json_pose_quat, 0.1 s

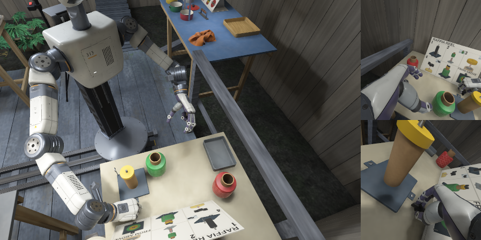R 674 -350 17, 0 0 -100, 47 88 1, 12, tips 15 31 125, 24 59 126, 6 59 125, -10 42 56, -22 42 51. L 625 -1 228, 8 -71 -70, -99 -11 0, 76, tips 15 -1 125, 24 -92 126, 6 -92 125, -10 -40 66, -22 -39 60. Camera 925 -374 906, -37 48 -80, 76 65 4
{"right": {"position": [0.674, -0.350, 0.017], "rotation": [0.001, 0.242, 0.970, 0.003], "gripper": 0.012, "thumb": [0.015, 0.031, 0.125], "index": [0.024, 0.059, 0.126], "middle": [0.006, 0.059, 0.125], "ring": [-0.010, 0.042, 0.056], "little": [-0.022, 0.042, 0.051]}, "left": {"position": [0.625, -0.001, 0.228], "rotation": [0.260, 0.686, -0.614, 0.290], "gripper": 0.076, "thumb": [0.015, -0.001, 0.125], "index": [0.024, -0.092, 0.126], "middle": [0.006, -0.092, 0.125], "ring": [-0.010, -0.040, 0.066], "little": [-0.022, -0.039, 0.060]}}

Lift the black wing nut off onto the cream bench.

{"right": {"position": [0.674, -0.350, 0.015], "rotation": [0.001, 0.243, 0.970, 0.002], "gripper": 0.000, "thumb": [0.014, 0.031, 0.125], "index": [0.024, 0.059, 0.127], "middle": [0.006, 0.059, 0.126], "little": [-0.021, 0.042, 0.051]}, "left": {"position": [0.625, -0.001, 0.229], "thumb": [0.015, -0.001, 0.124], "index": [0.023, -0.093, 0.125], "ring": [-0.010, -0.040, 0.065]}}
